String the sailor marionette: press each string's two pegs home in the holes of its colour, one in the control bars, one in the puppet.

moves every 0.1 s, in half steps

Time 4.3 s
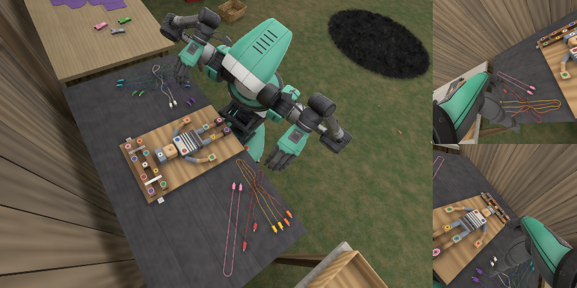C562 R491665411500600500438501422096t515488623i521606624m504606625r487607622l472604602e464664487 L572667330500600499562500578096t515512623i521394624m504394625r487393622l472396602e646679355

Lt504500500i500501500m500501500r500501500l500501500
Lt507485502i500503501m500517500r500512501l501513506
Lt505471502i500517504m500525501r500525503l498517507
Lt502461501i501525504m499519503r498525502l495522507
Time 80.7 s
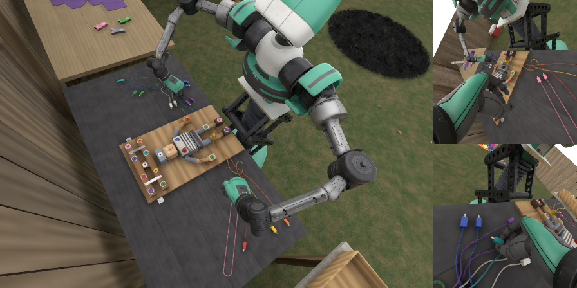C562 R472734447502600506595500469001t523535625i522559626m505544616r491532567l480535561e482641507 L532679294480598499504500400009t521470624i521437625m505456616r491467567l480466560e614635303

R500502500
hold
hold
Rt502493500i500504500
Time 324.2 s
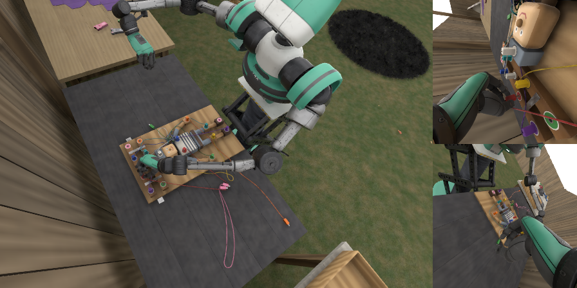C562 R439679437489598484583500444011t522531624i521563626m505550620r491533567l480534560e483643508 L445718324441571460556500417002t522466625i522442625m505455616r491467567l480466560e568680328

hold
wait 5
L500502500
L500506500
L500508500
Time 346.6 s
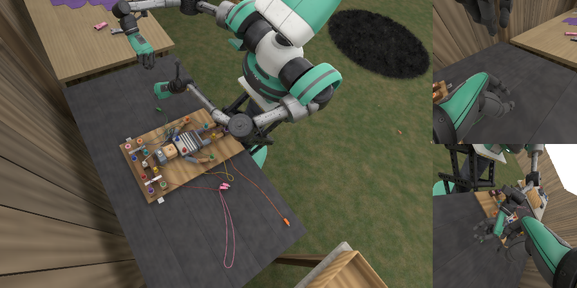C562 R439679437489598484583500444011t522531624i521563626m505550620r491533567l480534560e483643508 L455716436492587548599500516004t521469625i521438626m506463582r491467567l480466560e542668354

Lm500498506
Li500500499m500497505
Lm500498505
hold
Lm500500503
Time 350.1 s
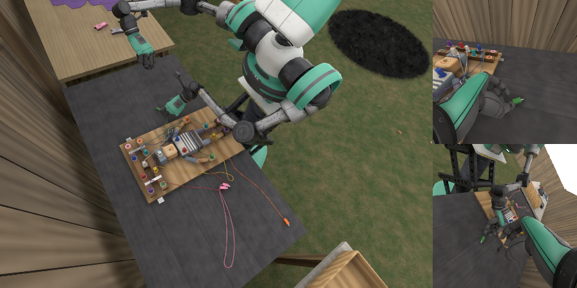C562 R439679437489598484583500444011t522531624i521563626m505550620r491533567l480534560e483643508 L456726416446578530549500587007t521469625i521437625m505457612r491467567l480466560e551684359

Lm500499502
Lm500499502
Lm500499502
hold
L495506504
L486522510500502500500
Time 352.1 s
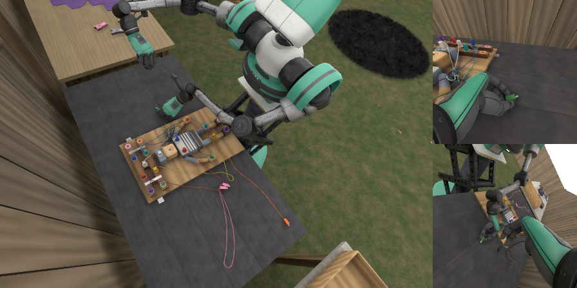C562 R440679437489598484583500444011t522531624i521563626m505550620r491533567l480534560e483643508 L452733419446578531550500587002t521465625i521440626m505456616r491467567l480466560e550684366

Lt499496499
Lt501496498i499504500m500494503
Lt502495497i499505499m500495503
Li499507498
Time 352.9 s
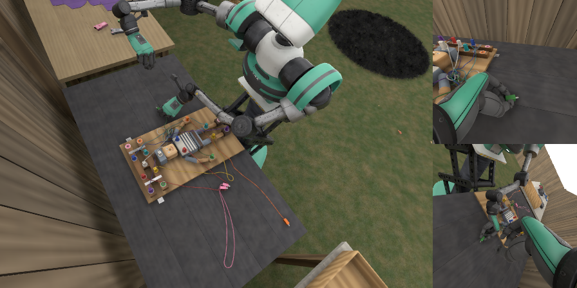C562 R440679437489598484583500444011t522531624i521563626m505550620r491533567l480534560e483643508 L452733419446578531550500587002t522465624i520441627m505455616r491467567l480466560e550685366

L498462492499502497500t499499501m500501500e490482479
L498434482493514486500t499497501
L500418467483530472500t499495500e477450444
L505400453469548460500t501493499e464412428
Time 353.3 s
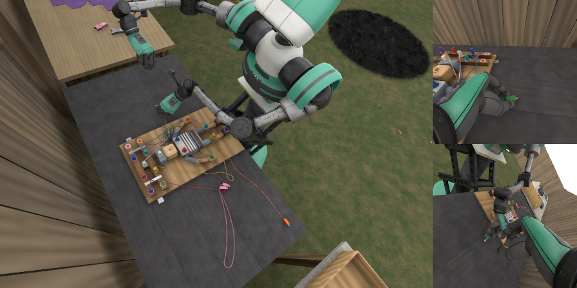C562 R439679437489598483583500444011t522531624i521563626m505550620r491533567l480534560e483643508 L452725417453583531555500584002t521466626i520442627m505456616r491467567l480466560e547679360

L511392443457562453500t502491498e460392430
L517388437444576451500t502490497e466386442
L525390437433586453500e476384453
L532392433423592464500e489382452
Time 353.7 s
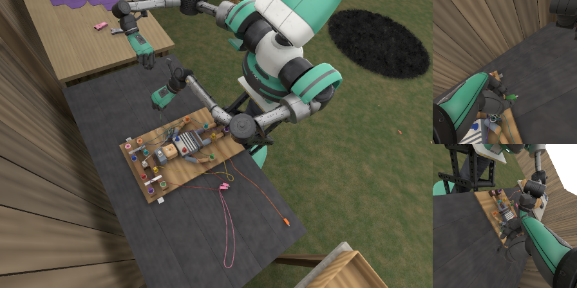C562 R439679436489598484583500444011t522531624i521563626m505550620r491533567l480534560e483643508 L457703403495600506589502545001t522464625i520441627m505456616r491467567l480466560e540657347

L541400431418594475500e506394444
L546414430418592489500e522408433
L548426431421588500500e540420425
L543438438433580511500e556434419
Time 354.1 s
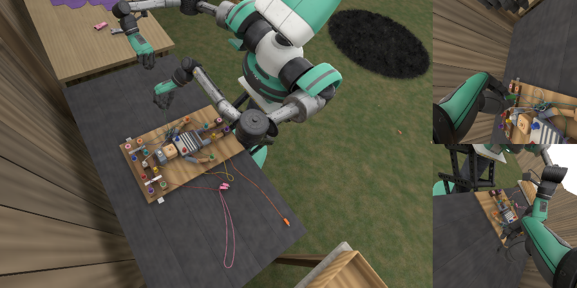C562 R439679437489598483583500444011t522531624i521563626m505550620r491533567l480534560e483644508 L465686387490588453599502483001t522464625i520440627m505456616r491467567l480466560e544638335

L538444446448572514500
L530452458468560512500
L524456468482548510500
L512472482492528504500
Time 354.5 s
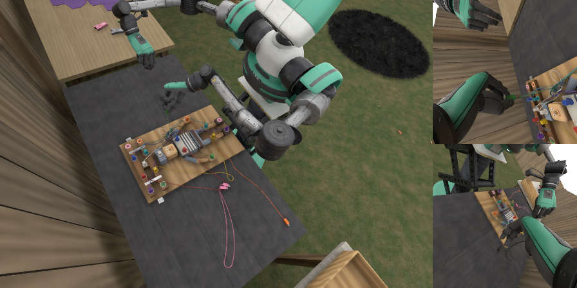C562 R440679436489598483583500444011t522531624i521563626m505550620r491533567l480534560e483643508 L471675377460572443582501443001t522464625i520440627m505456616r491467567l480466560e557630320

hold
hold
L499500502
hold
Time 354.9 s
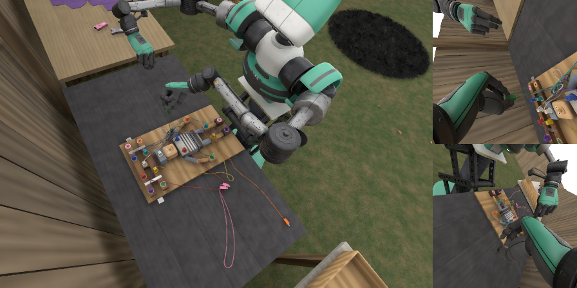C562 R439679437489598483583500444011t522531624i521563626m505550620r491533567l480534560e483643508 L471673377457571444579500439001t522464625i520440627m505456616r491467567l480466560e559630319

hold
hold
L501502498
hold
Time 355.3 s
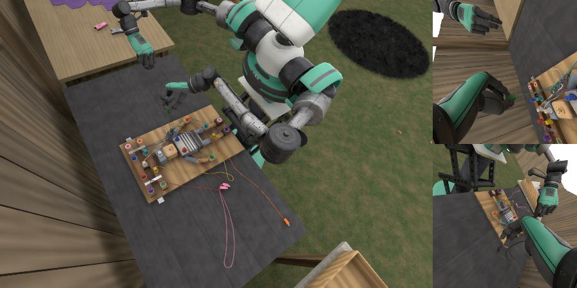C562 R439679436489598484583500444011t522531624i521563626m505550620r491533567l480534560e483643508 L471673376457571444579500439001t522464625i520440627m505456616r491467567l480466560e559630319

hold
hold
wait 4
L499482490500512500500
L500466478500524500500
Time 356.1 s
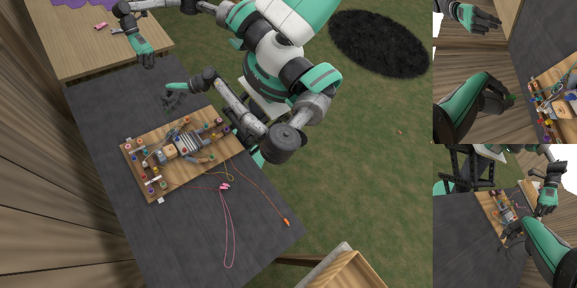C562 R439679437489598483583500444011t522531624i521563626m505550620r491533567l480534560e483643508 L471673376456571445578500437001t522464625i520440627m505456616r491467567l480466560e560629318

L501458465500532500500
L504464457500536500500e562480464
L511472447500540500500
L519482438500544500500
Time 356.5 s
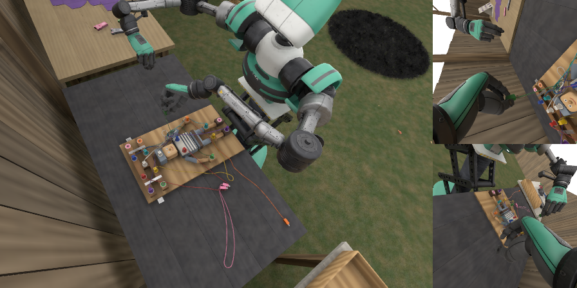C562 R440679437489598484583500444011t522531624i521563626m505550620r491533567l480534560e483644508 L472666369444571457560499420001t522464625i520440627m505456616r491467567l480466560e573626310

L526490431500546500500
L528498428501544498500
L527506434501538498500
L521512442500532500500
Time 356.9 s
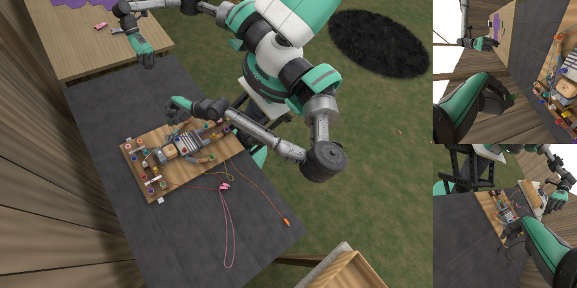C562 R440679437489598483583500444011t522531624i521563626m505550620r491533567l480534560e483644508 L476665357435571473538500407001t522464625i520440627m505456616r491467567l480466560e588628304

L513510466500520500500e523518494
L504504486e511502498
hold
L502502501
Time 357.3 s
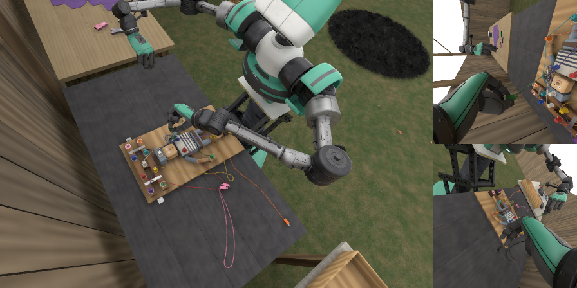C562 R439679436489598483583500444011t522531624i521563626m505550620r491533567l480534560e483643508 L477666351432571481527500404001t522464625i520440627m505456616r491467567l480466560e592630304

hold
hold
hold
hold
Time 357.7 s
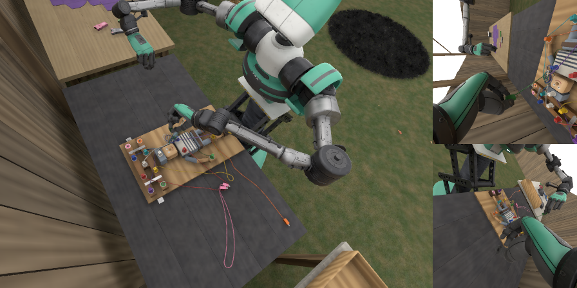C562 R439679436489598484583500444011t522531624i521563626m505550620r491533567l480534560e483643508 L478666351432571481527500404001t522464625i520440627m505456616r491467567l480466560e592630304

hold
hold
hold
hold
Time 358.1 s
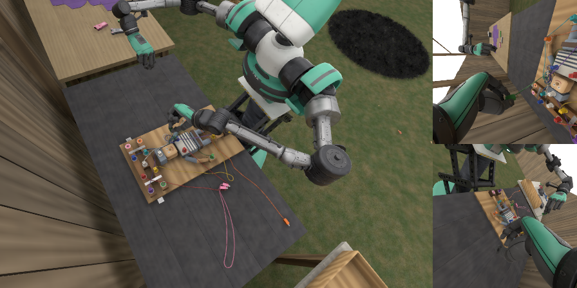C562 R439679437489598484583500444011t522531624i521563626m505550620r491533567l480534560e483643508 L478666351432571481527500404001t522464625i520440627m505456616r491467567l480466560e592630304

hold
L500488507
L502478516
L503472521
L504474519
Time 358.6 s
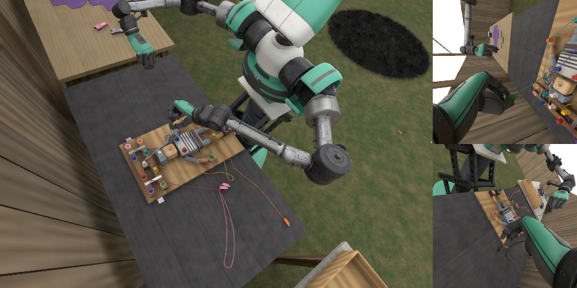C562 R439679437489598484583500444011t522531624i521563626m505550620r491533567l480534560e483643508 L478663354432571481527500404001t522464625i520440627m505456616r491467567l480466560e591629304

L502482511
hold
hold
hold
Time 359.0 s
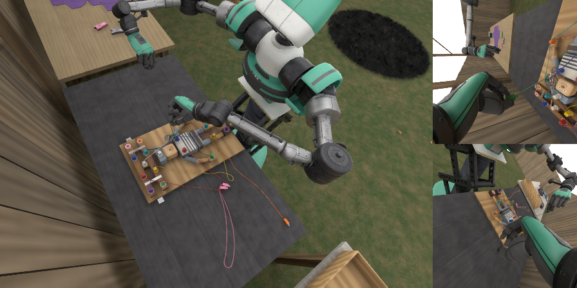C562 R439679437489598484583500444011t522531624i521563626m505550620r491533567l480534560e483643508 L478661355432571481527500404001t522464625i520440627m505456616r491467567l480466560e591628304

hold
hold
L499498502
hold
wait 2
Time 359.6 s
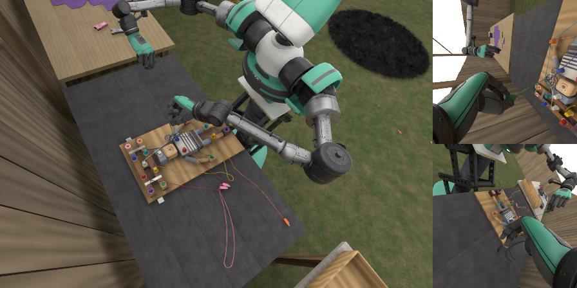C562 R439679437489598484583500444011t522531624i521563626m505550620r491533567l480534560e483643508 L478661355432571481527500404001t522464625i520440627m505456616r491467567l480466560e591628304

L504512486500510500500
L508526467500520500500
L506544447500526500500
L502554435502526501500
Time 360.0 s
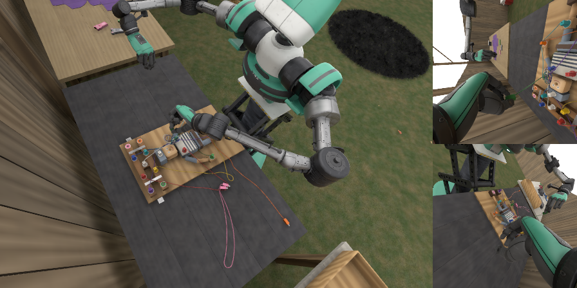C562 R439679437489598483583500444011t522531624i521563626m505550620r491533567l480534560e483643508 L479665350430571488517500401001t522464625i520440627m505456616r491467567l480466560e593633303

L496568426500524500500
L491578420500518500500e492544502
L486588419500510500500e488540504
L482596421e484542506
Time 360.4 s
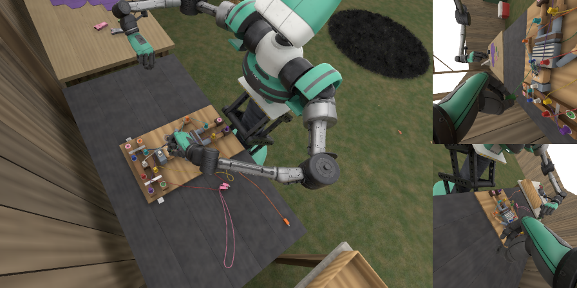C562 R439679437489598484583500444011t522531624i521563626m505550620r491533567l480534560e483644508 L476683333430571498504501400001t522464625i520440627m505456616r491467567l480466560e592643303

L479596426e476544511
L476594434e470544513
L478584447e466538516
L480576461e466534516
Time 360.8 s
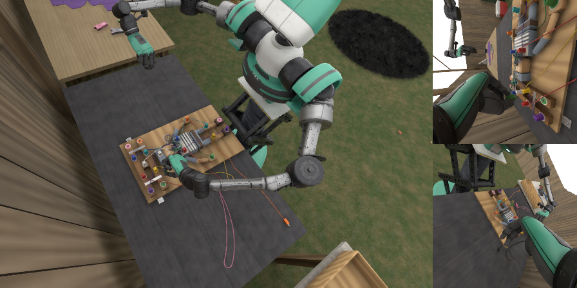C562 R439679436489598484583500444011t522531624i521563626m505550620r491533567l480534560e483643508 L472699322430571498504501400001t522464625i520440627m505456616r491467567l480466560e586651306

L484560473
L488548485
L493526493
hold
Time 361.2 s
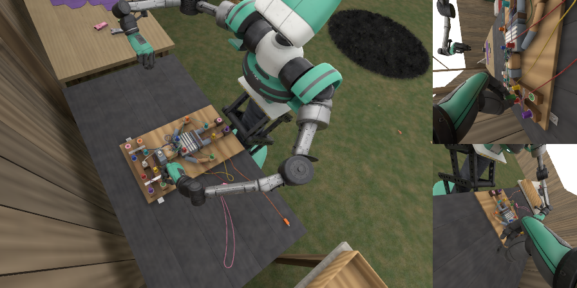C562 R439679436489598484583500444011t522531624i521563626m505550620r491533567l480534560e483643508 L469709318429571498504501400001t522464625i520440627m505456616r491467567l480466560e582656309

hold
hold
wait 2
L452510511
L403520524
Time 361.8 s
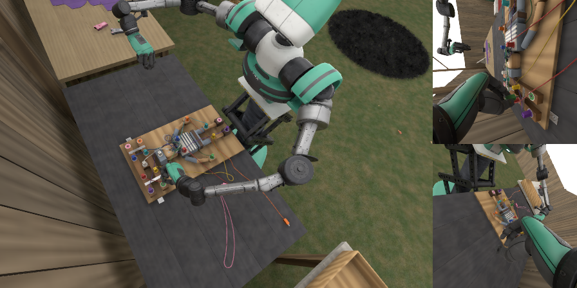C562 R440679436489598484583500444011t522531624i521563626m505550620r491533567l480534560e483643508 L467709318429571497504500400001t522464625i520440627m505456616r491467567l480466560e579657310

L376528536
L396528530500500500500
L428524522
L466518511
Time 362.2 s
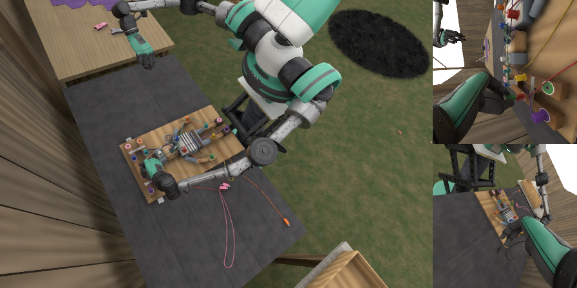C562 R439679437489598484583500444011t522531624i521563626m505550620r491533567l480534560e483643508 L446715324429571498503500400001t522464625i520440627m505456616r491467567l480466560e554659327

L489512505
hold
hold
Lt498501500
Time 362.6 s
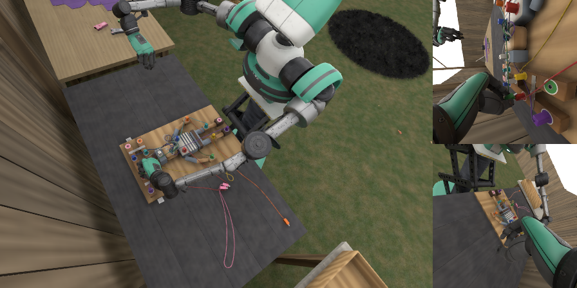C562 R440679437489598484583500444011t522531624i521563626m505550620r491533567l480534560e483643508 L445716324429570498504500400000t522464625i520440627m505456616r491467567l480466560e551659331

Lt498502499m500499500
Lt498502499
Lt501500499m499497502
L501504498t502496499m499496503
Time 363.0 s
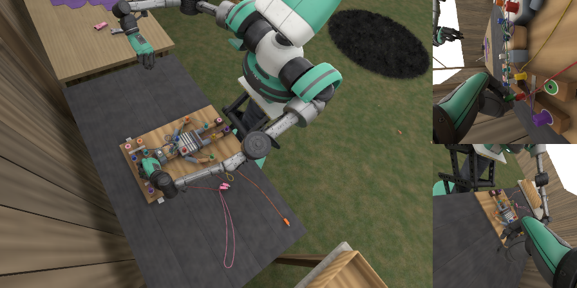C562 R439679437489598483583500444011t522531624i521563626m505550620r491533567l480534560e483643508 L445716324429570498504500400003t521468625i520443626m505457615r491467567l480466560e551659331

Lt502493499m499496504
hold
hold
Lt499496500m501502498
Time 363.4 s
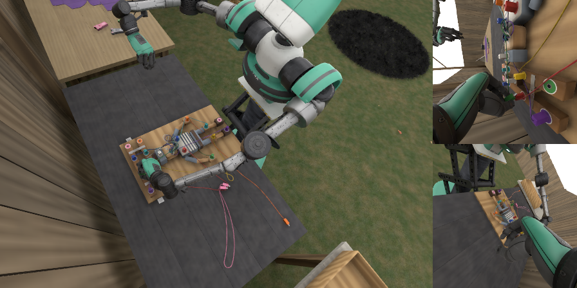C562 R439679437489598484583500444011t522531624i521563626m505550620r491533567l480534560e483643508 L445716324429570497504500400003t522467625i520443626m504454618r491467567l480466560e551659331

Lt498494499m501503496
L500496500t499491498m500504496
L500486500t500489497m500504497
L501472498t502487497m500501501
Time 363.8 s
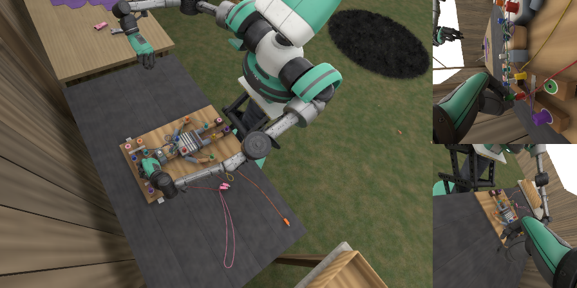C562 R439679437489598484583500444011t522531624i521563626m505550620r491533567l480534560e483643508 L445715324429571497504500400001t521466625i520442627m505458613r491467567l480466560e551659330

L508464496t502487496m500498502
L522464488e541484453
L546476478
L566490469
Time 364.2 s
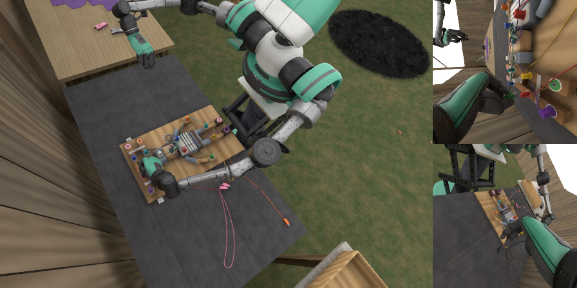C562 R439679437489598483583500444011t522531624i521563626m505550620r491533567l480534560e483643508 L449709322429571497504500400000t523462625i520439627m505457615r491467567l480466560e559656321

L575504466
L569514469
L551526476
L530528487
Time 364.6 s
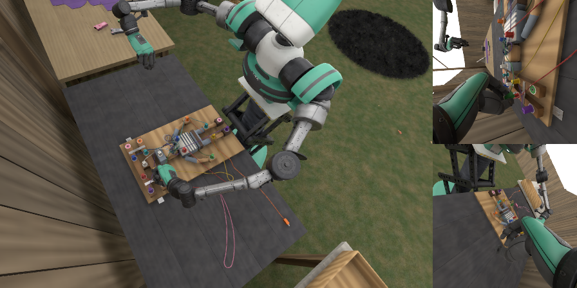C562 R440679436489598483583500444011t522531624i521563626m505550620r491533567l480534560e483643508 L462712316429571497504500400000t523462625i520439627m505456615r491467567l480466560e573658313

hold
hold
hold
hold
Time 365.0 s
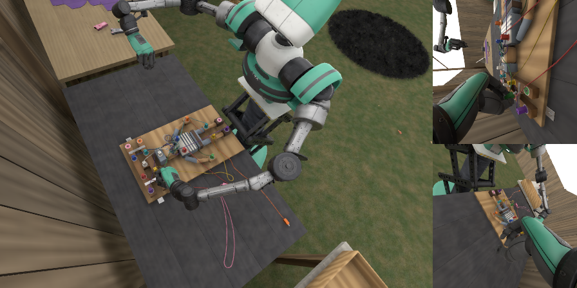C562 R439679437489598484583500444011t522531624i521563626m505550620r491533567l480534560e483643508 L464714315429571498504500400000t523462625i520439627m505456615r491467567l480466560e574659313

hold
hold
L500500500
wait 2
L503508499494500508500
L504520498490500519500e526514493
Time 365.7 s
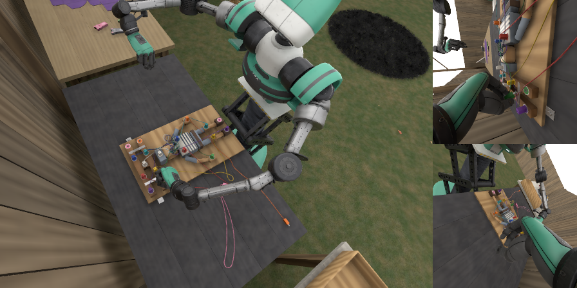C562 R439679437489598484583500444011t522531624i521563626m505550620r491533567l480534560e483643508 L464714315428570497504499400000t523462625i520439627m505456615r491467567l480466560e575660313

L508526498487498527500e540522490
L510522499487498530500
L508516503490498522500
L503512502
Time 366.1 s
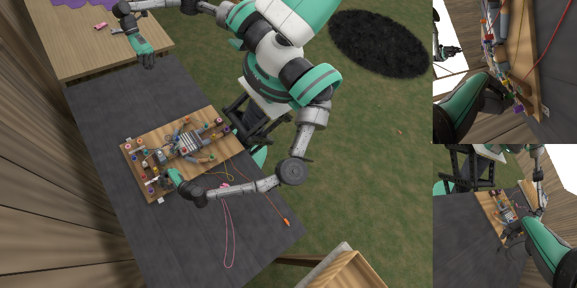C562 R440679436489598484583500444011t522531624i521563626m505550620r491533567l480534560e483643508 L465718315417555491505492400000t523462625i520439627m505456615r491467567l480466560e582665311

hold
hold
hold
hold
L505502503
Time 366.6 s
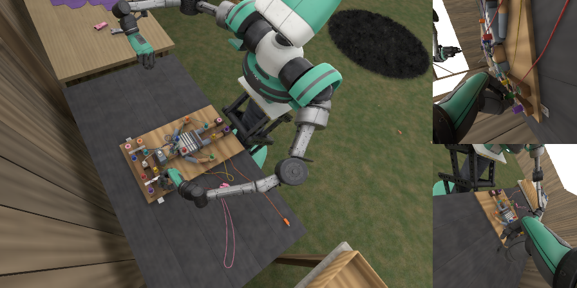C562 R439679437489598484583500444011t522531624i521563626m505550620r491533567l480534560e483643508 L465719315417554491506492401000t523462625i520439627m505456615r491467567l480466560e583665312

L508504506
L507506504e508510503
L503506502e504514505
hold
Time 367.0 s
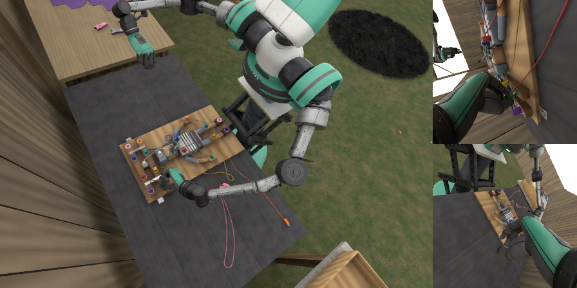C562 R439679437489598483583500444011t522531624i521563626m505550620r491533567l480534560e483643508 L466720316417554491506492400000t523462625i520439627m505456615r491467567l480466560e584667312

L499504502
L499500504
L499500509
L501498510
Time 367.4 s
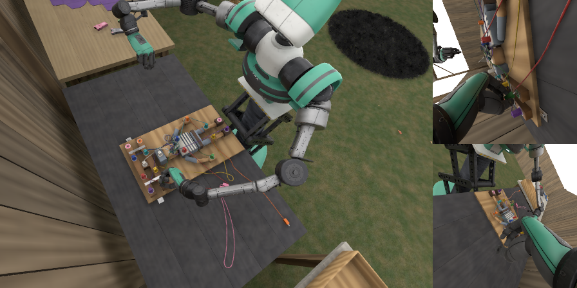C562 R439679437489598484583500444011t522531624i521563626m505550620r491533567l480534560e483643508 L466721317416554491506492400000t523462625i520439627m505456615r491467567l480466560e584667312

L500498512
L499496504
L498494499
L498492489
